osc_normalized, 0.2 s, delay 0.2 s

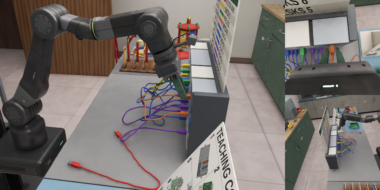R 722 -149 218, 45 0 -89, -1 -100 0, 23. Base. Camera 699 -855 591, -13 87 -48, 99 14 0

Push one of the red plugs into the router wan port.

[-0.155, -0.080, -0.001, -0.024, 0.153, 0.250, 0.59, 0.000, 0.000, 0.000]
